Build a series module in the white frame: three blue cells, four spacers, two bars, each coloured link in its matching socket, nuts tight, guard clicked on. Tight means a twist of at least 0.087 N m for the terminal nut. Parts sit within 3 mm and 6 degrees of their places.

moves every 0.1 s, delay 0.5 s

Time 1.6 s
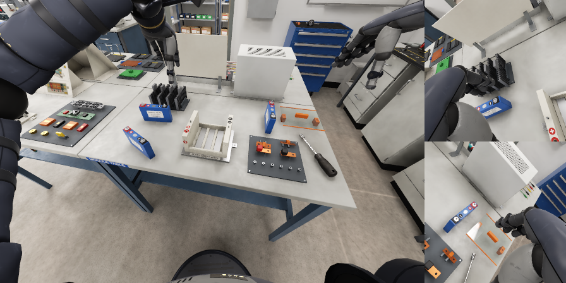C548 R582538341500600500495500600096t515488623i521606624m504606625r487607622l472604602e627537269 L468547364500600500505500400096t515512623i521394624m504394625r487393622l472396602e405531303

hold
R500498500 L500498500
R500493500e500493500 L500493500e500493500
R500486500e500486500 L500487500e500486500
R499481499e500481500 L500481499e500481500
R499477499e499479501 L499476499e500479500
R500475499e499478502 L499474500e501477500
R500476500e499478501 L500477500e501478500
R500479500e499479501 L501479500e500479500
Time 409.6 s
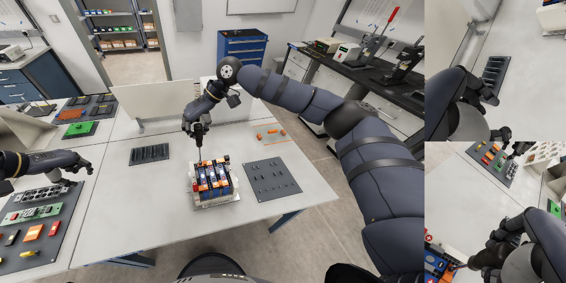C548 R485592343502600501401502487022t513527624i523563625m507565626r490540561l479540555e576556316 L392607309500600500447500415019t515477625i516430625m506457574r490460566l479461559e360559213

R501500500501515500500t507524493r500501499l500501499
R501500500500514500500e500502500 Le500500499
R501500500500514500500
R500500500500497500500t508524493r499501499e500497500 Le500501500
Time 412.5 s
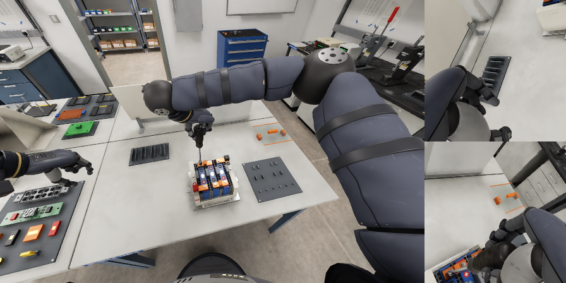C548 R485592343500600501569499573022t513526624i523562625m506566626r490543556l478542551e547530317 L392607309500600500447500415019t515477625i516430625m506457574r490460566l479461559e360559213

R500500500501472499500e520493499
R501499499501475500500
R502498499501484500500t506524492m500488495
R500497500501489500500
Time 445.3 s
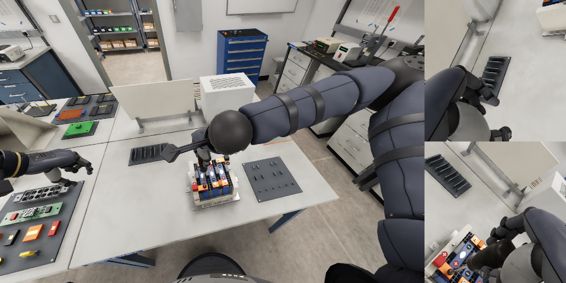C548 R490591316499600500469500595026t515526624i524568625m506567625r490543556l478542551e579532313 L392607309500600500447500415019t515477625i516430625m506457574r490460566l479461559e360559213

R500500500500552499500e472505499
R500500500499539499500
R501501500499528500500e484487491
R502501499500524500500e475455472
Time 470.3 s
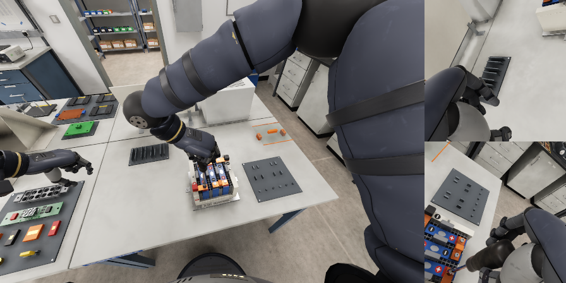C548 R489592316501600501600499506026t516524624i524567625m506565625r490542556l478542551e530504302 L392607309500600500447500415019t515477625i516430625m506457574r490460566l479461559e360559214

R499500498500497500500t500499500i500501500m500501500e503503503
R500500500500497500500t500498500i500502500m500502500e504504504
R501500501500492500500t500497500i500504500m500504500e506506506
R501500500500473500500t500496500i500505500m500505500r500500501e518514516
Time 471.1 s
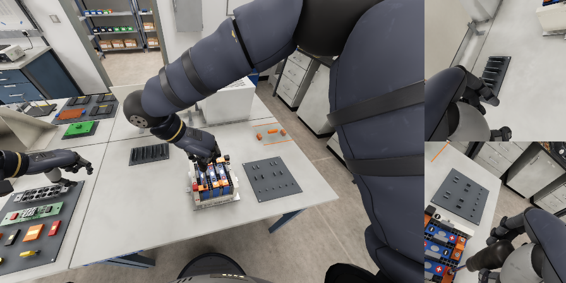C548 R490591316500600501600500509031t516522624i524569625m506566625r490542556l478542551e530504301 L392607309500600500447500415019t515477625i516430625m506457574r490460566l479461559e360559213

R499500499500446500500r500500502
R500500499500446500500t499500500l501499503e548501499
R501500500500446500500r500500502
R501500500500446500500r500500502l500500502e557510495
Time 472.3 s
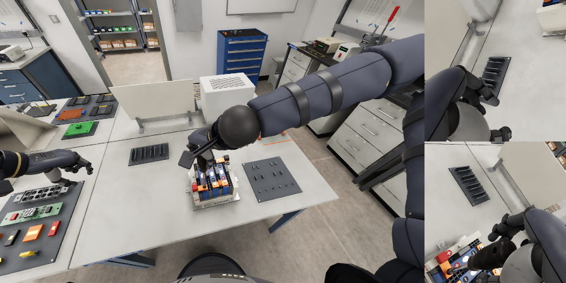C548 R489592316501600501429500571044t515517624i524576625m506576625r490540565l478539559e581518307 L392607309500600500447500415019t515477625i516430625m506457574r490460566l479461559e360559213

R500500501500464500500e501556514
R501500500499460500500e489554515
R500501500500453499500
R499501500500448499500
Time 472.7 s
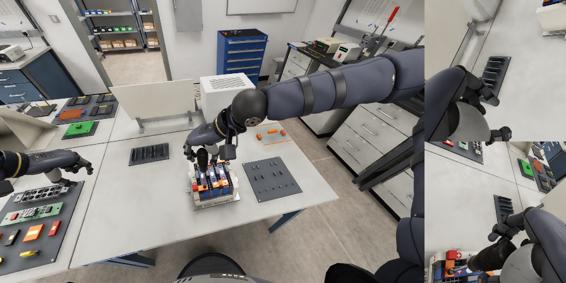C548 R489592316501600501403500524044t515517624i524576625m506576625r490540566l478539559e590522305 L392607309500600500447500415019t515477625i516430625m506457574r490460566l479461559e360559213

R499500500500446500500
R499500500500454500500
R499500500500475499500
R500500500500492499500
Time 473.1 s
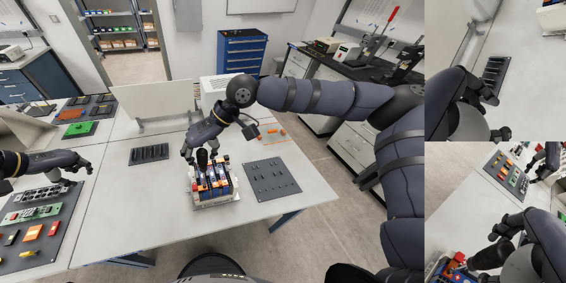C548 R489591316500600500406501467044t515517624i524576625m506576625r490540566l478539559e589544310 L392607309500600500447500415019t515477625i516430625m506457574r490460566l479461559e360559213

hold
hold
hold
Rt500503500i500498500m501497500
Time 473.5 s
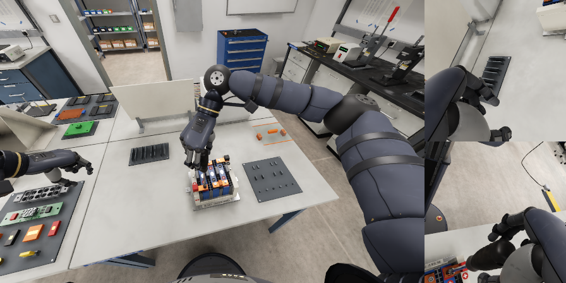C548 R489591316500600500450500413044t515517624i524576625m506576625r490540566l478539559e575552317 L392607309500600500447500415019t515477625i516430625m506457574r490460566l479461559e360559213

Rt500505500i500495500m501495500
Rt500505500m500495500
Rt500504500i500495500m500495500
Rt500504500i500495500m500495500
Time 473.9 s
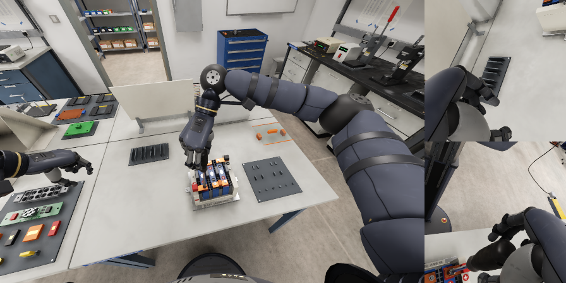C548 R489591316500600500453500412044t515517624i524576625m506576625r490540566l478539559e572552318 L392607309500600500447500415019t515477625i516430625m506457574r490460566l479461559e360559213

Rt500504500m500495500
Rt500504500i500495500m500494500
Rt500504500i500495500m500494500
Rt500499500i500495500m500500499
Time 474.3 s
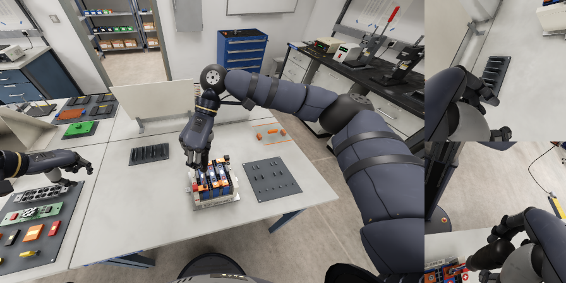C548 R489591316500600500452500412035t515522624i524572625m506571625r490540566l478539559e572552317 L392607309500600500447500415019t515477625i516430625m506457574r490460566l479461559e360559213

Rt501508498i499498499m500497498
Rt502517495i499495498m499493497r500500497l501501498
Rt502525492i498492497m499489496
R500500500500502500500t502523493i498490497r500500497l501500497
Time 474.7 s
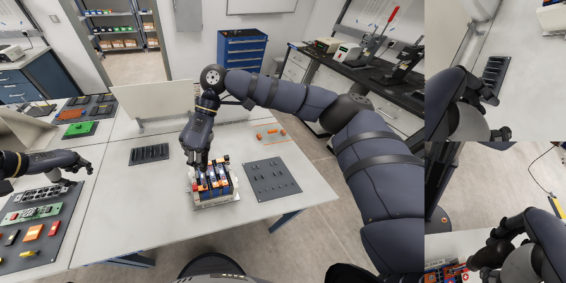C548 R489591316500600500452500412026t515525625i524566625m506565626r490540566l478539559e572552318 L392607309500600500447500415019t515477625i516430625m506457574r490460566l479461559e360559213

R500500500501517500500i498489497m500489496r500500497l500500498
R501500500501537500500l500500498e531493491
R502500499500547500500r500500497l500500498
R502500499500549501500e537486485
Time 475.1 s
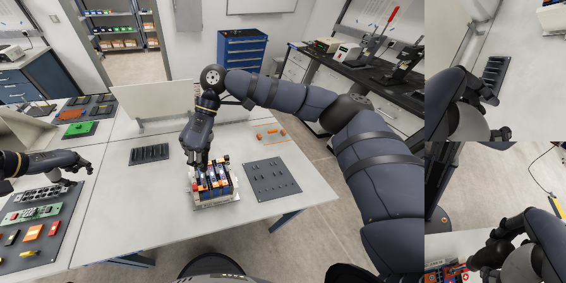C548 R489592316500600500452500412024t515526624i524565625m506564625r490540564l479540558e572552318 L392607309500600500447500415019t515477625i516430625m506457574r490460566l479461559e360559213

R501500499500547501500i499490497r500501497l501501498
R500500500500544501500e523471486
R499500500501542501500r500501498l500501498
R500500499501539500500
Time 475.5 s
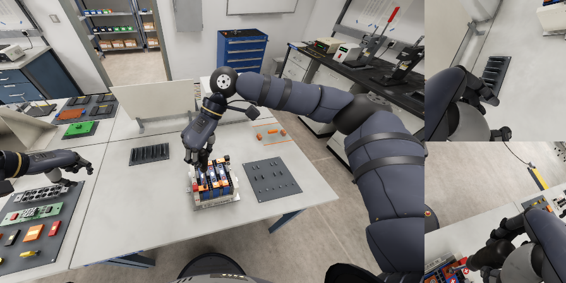C548 R489592316501600501424502435023t515527624i523565625m506564625r490540561l479540556e579551315 L392607309500600500447500415019t515477625i516430625m506457574r490460566l479461559e360559213

R500500499500537500500e497474496
R500500500500538501500t502522493r500501499l500501499
R500500500500539500500
R500500500500541500500e475486508
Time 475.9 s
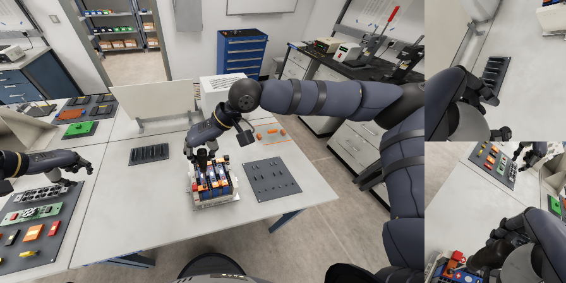C548 R489591317501600500400501499023t515527624i524565625m506564625r490541558l479541553e591542310 L392607309500600500447500415019t515477625i516430625m506457574r490460566l479461559e360559213

R499500500500546500500r499501499l500500499
R499500500500549500500
R499500500500550500500e448486511
R500500500500551499500
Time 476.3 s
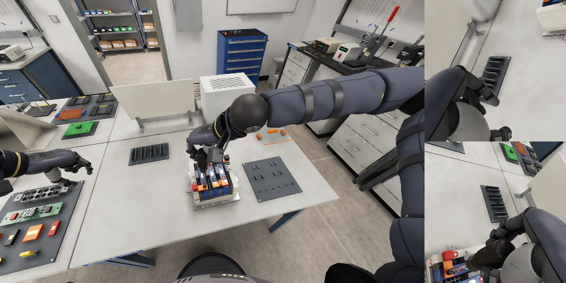C548 R489591316500600501416500554023t515527624i524565625m506564625r490542557l478542552e591531308 L392607309500600500447500415019t515477625i516430625m506457574r490460566l479461559e360559213

R500500500500551499500
R500500499500550499500e450492501
R500500499499550499500e453479492
R500500499499550499500e457474487
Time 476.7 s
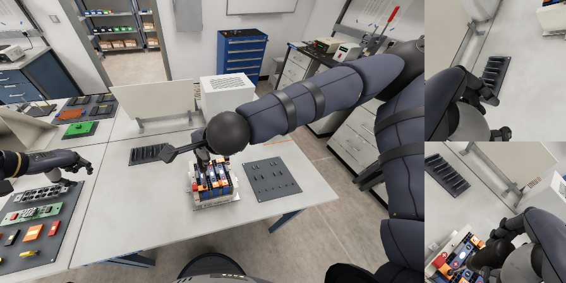C548 R489592316499600500470500595023t515527624i524565625m506564625r490543556l478542551e577526312 L392607309500600500447500415019t515477625i516430625m506457574r490460566l479461559e360559213

R500500499500551500500
R500500499500548500500e480520506
R500500499499537500500t507522494m499487495e486510502
R501500500499528500500e478468480
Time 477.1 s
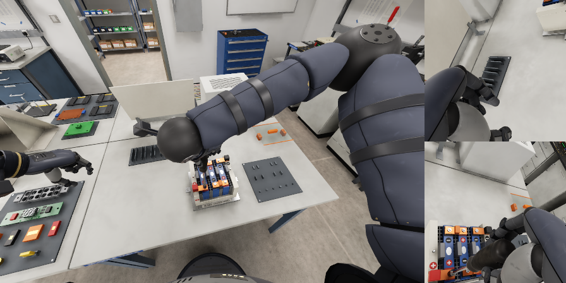C548 R489592316500600501543499590023t513527624i524565625m507565625r489543556l478542551e555522314 L392607309500600500447500415019t515477625i516430625m506457574r490460566l479461559e360559213

R501500499500525500500e469447464
R499499498500522500500t509523493e471459465
R498499499500513500500e483481481
Rt510523493
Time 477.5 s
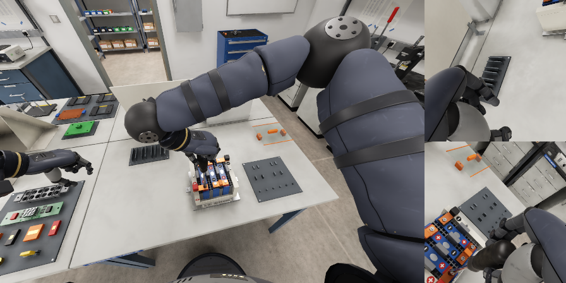C548 R490592316500600501592499539023t511527624i524564625m507566626r489543556l478542551e541520313 L392607309500600500447500415019t515477625i516430625m506457574r490460566l479461559e360559213

hold
R502500501500501501500
hold
Rt511523493m499486494
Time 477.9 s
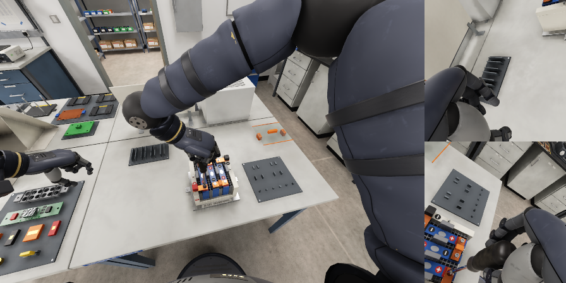C548 R489591316501600501600499506023t511527624i524563625m507565626r489543556l478542551e530504302 L392607309500600500447500415019t515477625i516430625m506457574r490460566l479461559e360559214

hold
Rt510522494i498492498m499487495
R501500501499500500500t505511498i499496499m499494498
R501500500500499500500t499500500i500500499m500500501
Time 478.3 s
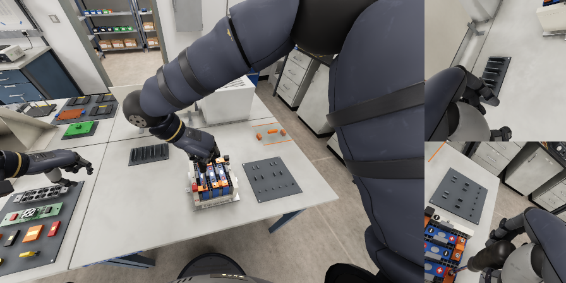C548 R489592316500600501600500504023t511527624i524563625m507565626r489543556l478542551e528503299 L392607309500600500447500415019t515477625i516430625m506457574r490460566l479461559e360559212

R501500499500498500500t500499500i500502500m500502500e503503503
R500500499500497500500t500498500i500503500m500503500e505505505
R500500500500486500500t501497499i500504500m500504499e512510511
R500501500499468500500t501492499i500508500m500509499r500499502l501499502e523521521
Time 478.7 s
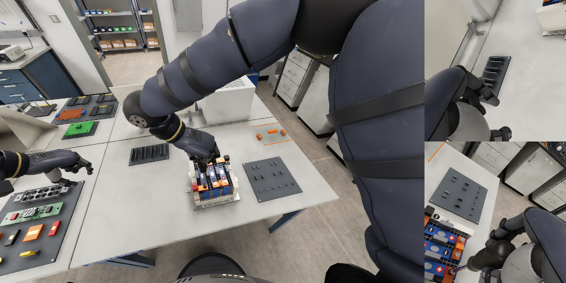C548 R489592316500600501600500505023t512526624i524564625m507565625r489543556l478542551e529503300 L392607309500600500447500415019t515477625i516430625m506457574r490460566l479461559e360559213

R501501501500456500500t502493500i500509501m500508500r500499504l500499503e532531527
R502500501501454500500r501497505l501498506e531525521
R501499500500454500500t502499500i500503500r500499506
R500500499500453500500l500500503
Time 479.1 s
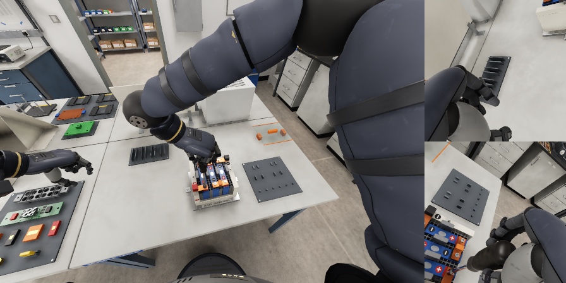C548 R489591316500600501599500511028t512524624i524566625m507568626r489543556l478542551e530504301 L392607309500600500447500415019t515477625i516430625m506457574r490460566l479461559e360559213

R499500499500453500500r500501503l500500502e536503503
R500499499500454500500t501500501r500500502l500500502
R501500500500454500500r500500502
R502500501500454500500
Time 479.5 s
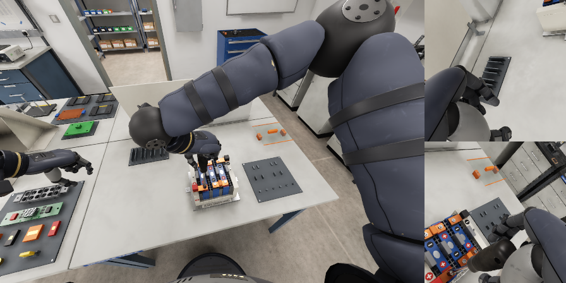C548 R489592316500600500573500568044t514517624i524576626m507576625r490540561l478540555e542514310 L392607309500600500447500415019t515477625i516430625m506457574r490460566l479461559e360559212

R502500501500466500500e537505495
R501500500500485501500l501499501
hold
R498500500500500500500
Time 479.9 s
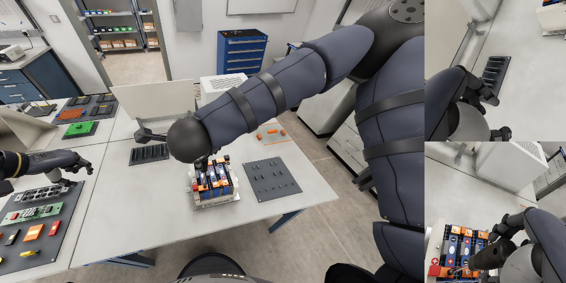C548 R489592316501600500510500600044t515517624i524576625m507577625r490541565l478540559e558515312 L392607309500600500447500415019t515477625i516430625m506457574r490460566l479461559e360559213

hold
hold
hold
hold
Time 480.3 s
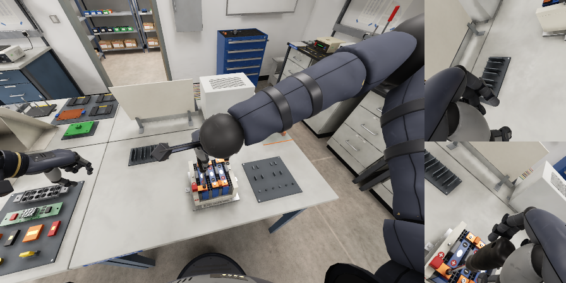C548 R489591316500600501470499595044t515517625i524576625m507577625r490541566l479539560e571517310 L392607309500600500447500415019t515477625i516430625m506457574r490460566l479461559e359559213

R501500499
R501500499
hold
hold
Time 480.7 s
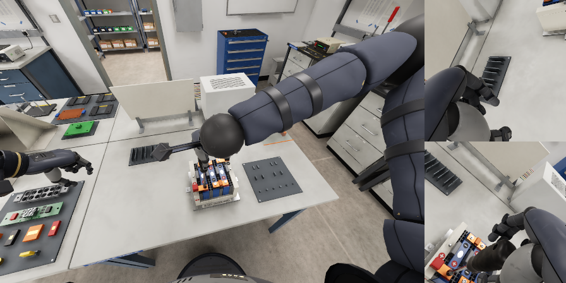C548 R490591316501600501470499595044t515517625i524576625m507577625r490541566l479539560e572517310 L392607309500600500447500415019t515477625i516430625m506457574r490460566l479461559e360559213

Rt500502500m500499500
Rt500506500i500495500m500495500
hold
Rt500506500m500495500
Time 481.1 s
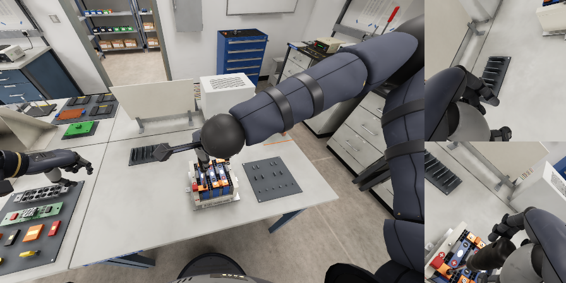C548 R490591316500600501470499595044t515517625i524576625m507577625r490541566l479539560e572517310 L392607309500600500447500415019t515477625i516430625m506457574r490460566l479461559e360559213

Rt500505500i500496500m500495500
Rt500505500i500496500m500495500
Rt500505500i500496500m500494500
Rt500506499i500499500m500498499
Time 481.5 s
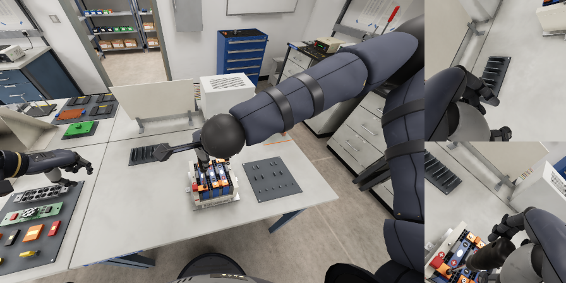C548 R490591316500600501470499595038t515520625i524573625m507574625r490541566l479539560e572517310 L392607309500600500447500415019t515477625i516430625m506457574r490460566l479461559e360559213

Rt501515496i499495499m499495498r500500498l500501498
R500500500t502523493i498491498m499491496r500500497l501500497
Rt502523492i498489497m499489495l501500497
R500500500500513500500t502523492i499487496m500487495r500500497l501500497
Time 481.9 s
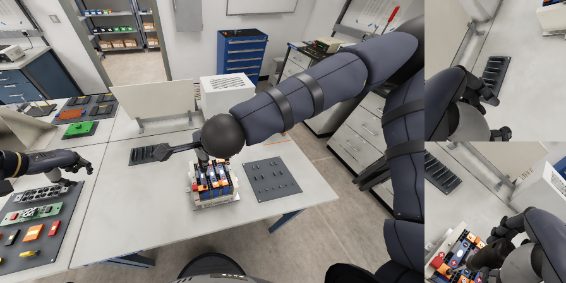C548 R490591316500600501470499595029t515525625i524569625m507568626r490541566l479539560e572517310 L392607309500600500447500415019t515477625i516430625m506457574r490460566l479461559e360559213

R500499500500532500500r500500497
R499499500500544500500i498488497l500500498e455493504
R499499500500548500500t506523493r500500497l500500498
R499499500500549500500t510523493l500500498
R501499500500549500500e462502500
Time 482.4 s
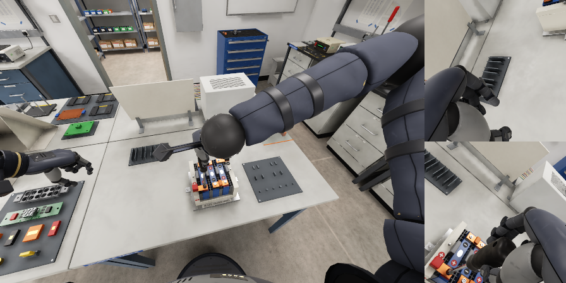C548 R490592316500600501473500596026t515528624i524569625m505568625r490541563l479539557e572517310 L392607309500600500447500415019t515477625i516430625m506457574r490460566l479461559e360559213

R502499500500540499500t512523493r500501498l500501498e471497497
R501499500500527499500
R500499500500519500500t513523493i497488497m500492497r500501498e489497497
R500499500500517500500e493504501
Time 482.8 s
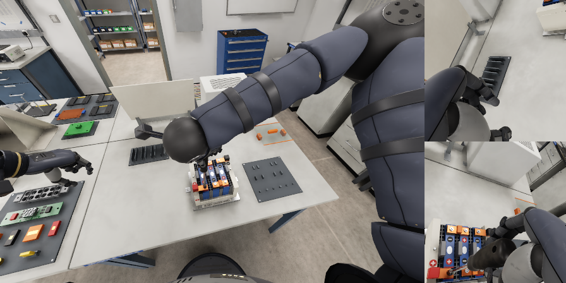C548 R490592316500600500537500593024t509528624i524567625m507568625r490540560l479539554e556516312 L392607309500600500447500415019t515477625i516430625m506457574r490460566l479461559e360559213

R500499500500516500500t514523492r500501499l500501499e496514506
R501500500500495500500e501496498
Rt515522492i497487496r499501499
hold
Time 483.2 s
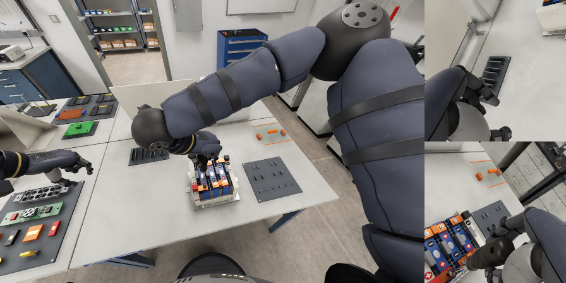C548 R490592316500600500578499562022t509529624i525567625m506565624r490541557l478540552e544516311 L392607309500600500447500415019t515477625i516430625m506457574r490460566l479461559e360559213

hold
Ri497485495r500501500l500501500
R500500501500495500500
R501499501500481501500
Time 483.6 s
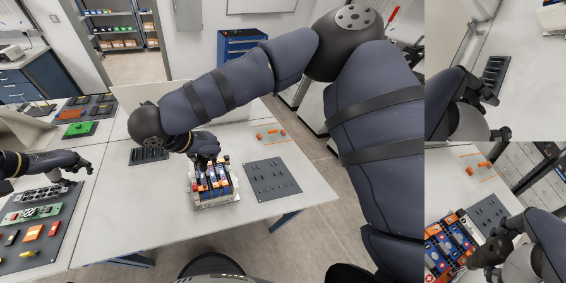C548 R490592316501600501581499558022t512530624i525569626m506565624r490542556l478541551e542516311 L392607309500600500447500415019t515477625i516430625m506457574r490460566l479461559e360559212

R502499501500473501500
R502498500500478501500i496484495m499494498
R501497500500486501500t505521493m500496499
R500496501500490500500
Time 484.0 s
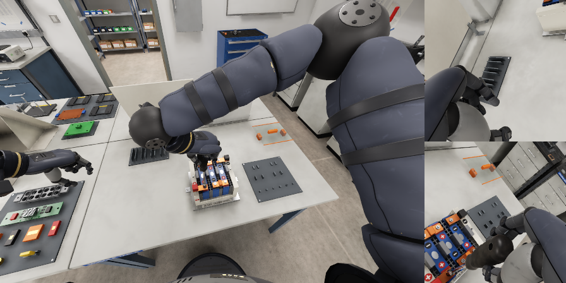C548 R490592316501600501580499560022t513530624i525569625m506564624r490543556l478542551e542515311 L392607309500600500447500415019t515477625i516430625m506457574r490460566l479461559e360559213

R500495501500492500500t501521493m500498499
R500495500500493501500t500520494i499484496m500499500
R501497499500498500500t498514496i499486497m500502501
R501498499500512500500t498514496
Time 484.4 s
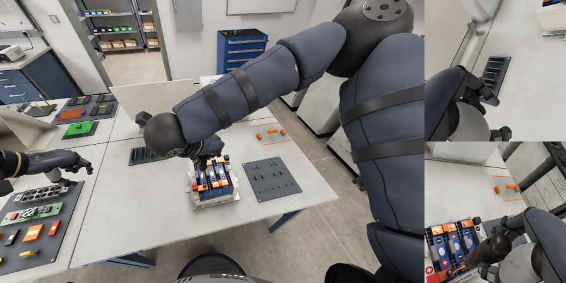C548 R490591316499600500556500583022t521529624i523570625m506561624r490543556l478542551e548514311 L392607309500600500447500415019t515477625i516430625m506457574r490460566l479461559e360559213

R499497499500518500500m501500500
R498496500t499514496
R499493502499497499500e503494497
R500489507497485499500t500516495i498485496m500498499e515494497
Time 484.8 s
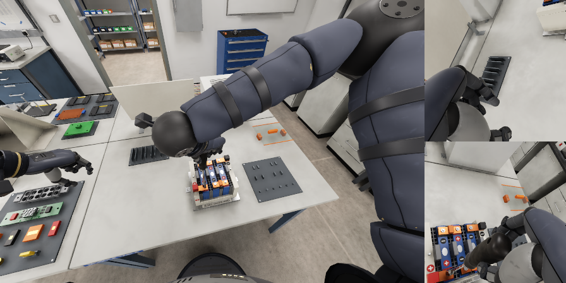C548 R491590317499600500546501589022t521529624i523571625m506561624r490543556l478542551e553514311 L392607309500600500447500415019t515477625i516430625m506457574r490460566l479461559e360559213

R501488514494475499500t500519494i498484495m500497498e527499500
R503492521489465500500t501521493i498483495m500496498e539508502
R503498527487458501500e547518504
R503503529486456503500e546526504
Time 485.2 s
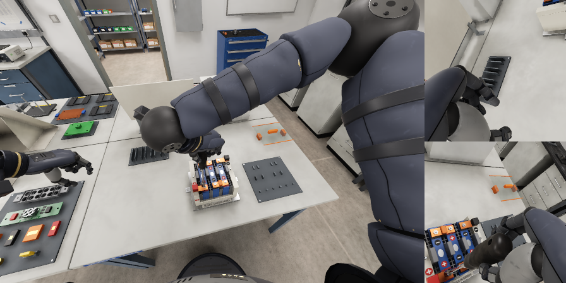C548 R490589317499600500559500580022t518529624i523571626m506563625r490543556l478542551e549514310 L392607309500600500447500415019t515477625i516430625m506457574r490460566l479461559e360559213

R503505528486457505500t501521493e540531504
R503508527485459507500e532535504
R503510525486462508500
R503511520488470507500
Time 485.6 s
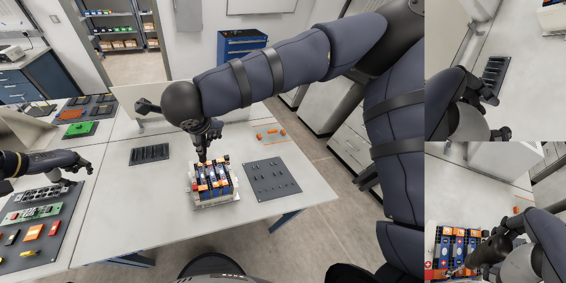C548 R490585324503599488520511597022t517529624i524570625m506563624r490543556l478542551e560514311 L392607309500600500447500415019t515477625i516430625m506457574r490460566l479461559e360559213

R502509514491480506500
R500505507496490504500
hold
hold
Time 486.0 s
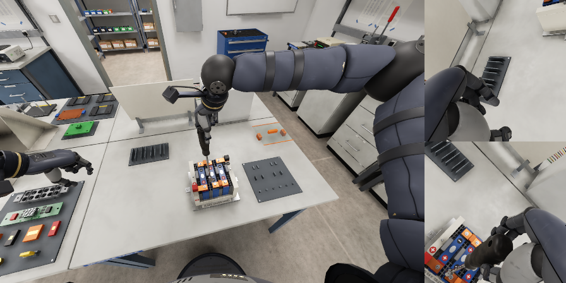C548 R492587335509595470458531585022t516530624i524570625m506563624r490543556l478542551e576526312 L392607309500600500447500415019t515477625i516430625m506457574r490460566l479461559e360559213

R500499498500500500500
hold
R501501500499501500500t501520493i498483495m500496499
R505504500499504499500
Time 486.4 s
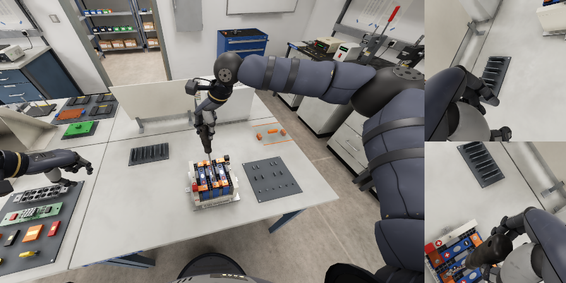C548 R493590340511592463436535568022t516530624i524570625m506563624r490543556l478542551e579537314 L392607309500600500447500415019t515477625i516430625m506457574r490460566l479461559e360559212

R508507499499506499500
R506506497
R504505497
R501504498
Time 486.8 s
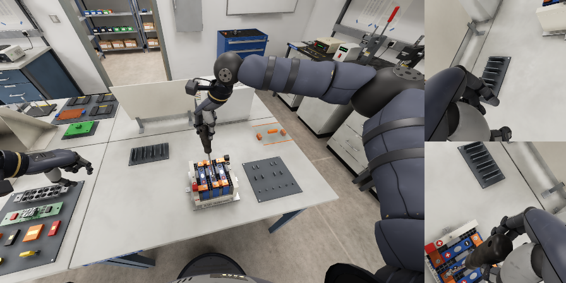C548 R493590339511592463436535568022t516530624i524570625m506563624r490543556l478542551e579537314 L392607309500600500447500415019t515477625i516430625m506457574r490460566l479461559e360559213

R500503499499500500500
R500502499497500499500
R500502499496500498500
R500502499495500498500
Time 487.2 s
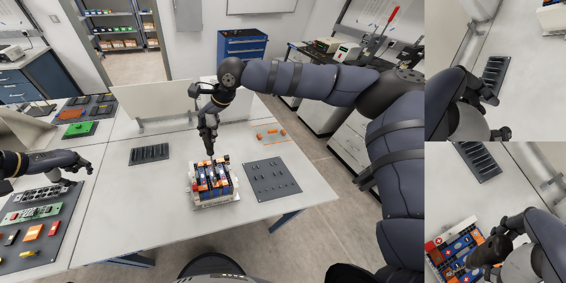C548 R495593339510592461440537571022t514530624i524570625m506563624r490543556l478542551e581538313 L392607309500600500447500415019t515477625i516430625m506457574r490460566l479461559e360559213

R501501498495500498500
R504499491501500500500
R507496482508500503500t504521493m501497499e519491491
R511494473515500505500
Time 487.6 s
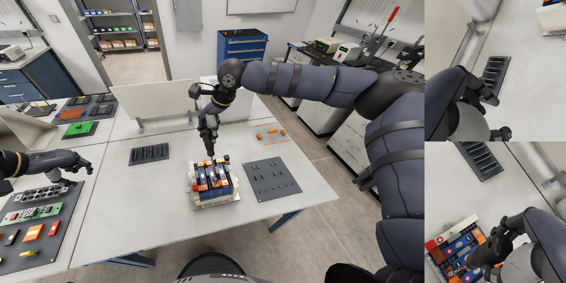C548 R495593339510591459440539570022t514530624i524570625m505563624r490543556l478542551e581538313 L392607309500600500447500415019t515477625i516430625m506457574r490460566l479461559e360559213

R513494466520500506500
R513497464521500507500
R512500467519499507500
R508502476514499505500
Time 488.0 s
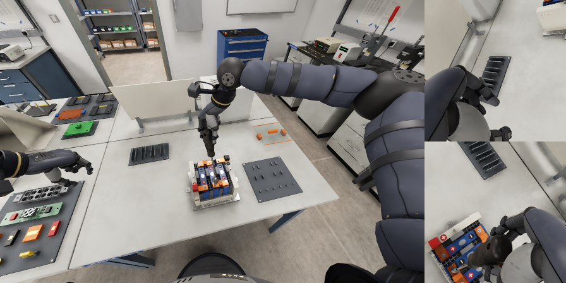C548 R496593336510591459441539570022t514529624i524569625m505563624r490543556l478542551e581538313 L392607309500600500447500415019t515477625i516430625m506457574r490460566l479461559e360559212

R505505486509500503500
R502506494
hold
Ri497483495m500497500
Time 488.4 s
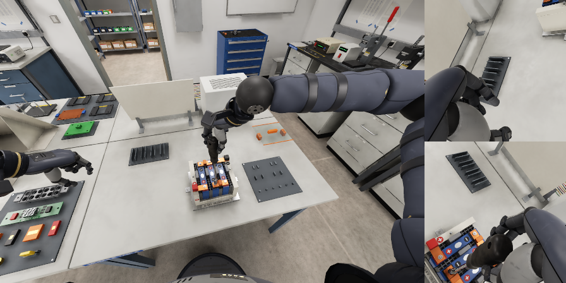C548 R500590325500599488438510578022t514529624i525569625m506563624r490543556l478542551e594534307 L392607309500600500447500415019t515477625i516430625m506457574r490460566l479461559e360559213

R501506500
hold
hold
R500502500
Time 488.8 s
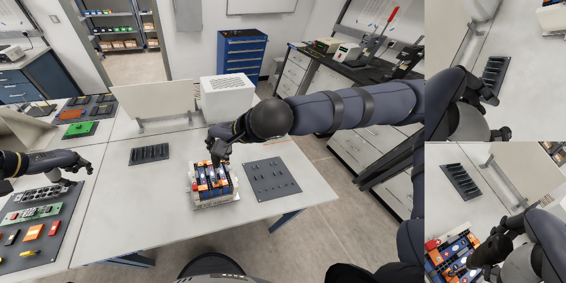C548 R501590320496600500438497578022t514530624i525569625m506563624r490543556l478542551e600535303 L392607309500600500447500415019t515477625i516430625m506457574r490460566l479461559e360559213

R500497502498500499500
R496491514493501498500
R492487527487502496500t505520493e484488508
R490492533483502495500e478491512
R489502534482502495500
R489512534482502495500
